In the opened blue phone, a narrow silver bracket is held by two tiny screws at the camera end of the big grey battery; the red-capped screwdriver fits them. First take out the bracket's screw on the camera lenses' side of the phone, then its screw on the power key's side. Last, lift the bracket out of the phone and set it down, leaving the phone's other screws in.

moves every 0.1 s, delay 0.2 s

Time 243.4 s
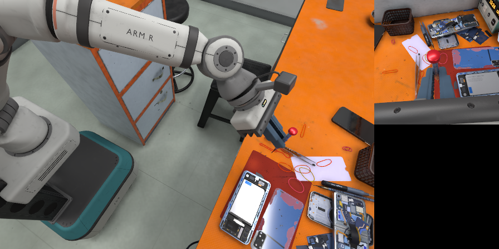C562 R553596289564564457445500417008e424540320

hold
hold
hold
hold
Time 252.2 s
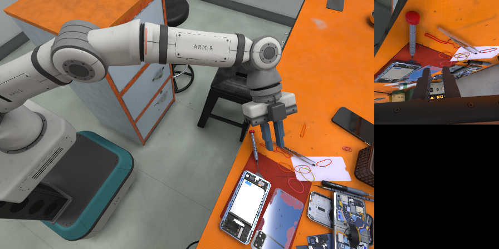C562 R559615293531569434594489533019e448566328

R513499513492471500500
R508501514494477501500
R504502512496483501500
R501502508498489500500
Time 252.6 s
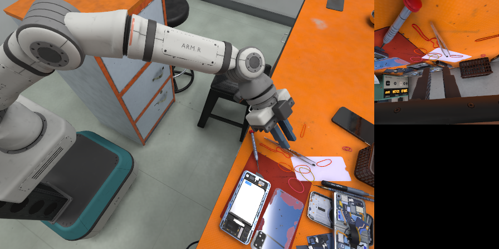C562 R567614296559560446570496572019e442555326

R500508504499494500500
R500513502
R500511500
hold
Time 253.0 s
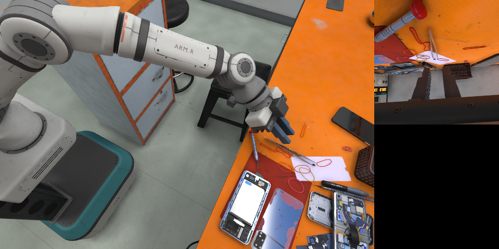C562 R568617300567559455555500583019e440552325

hold
hold
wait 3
R499507498500501500500
R498514497500502500500
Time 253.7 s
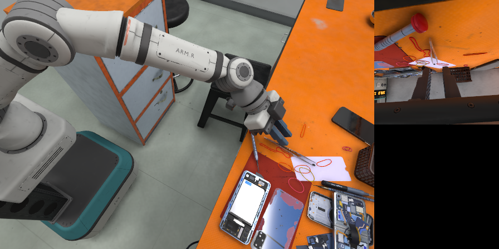C562 R568618300567559455556500583019e441553325

R499516497
R499511499500501500500
R499509499
R500508500
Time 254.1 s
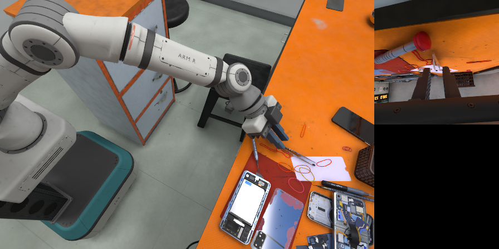C562 R568623299566559454557500582019e442554325

R500505500
hold
hold
hold
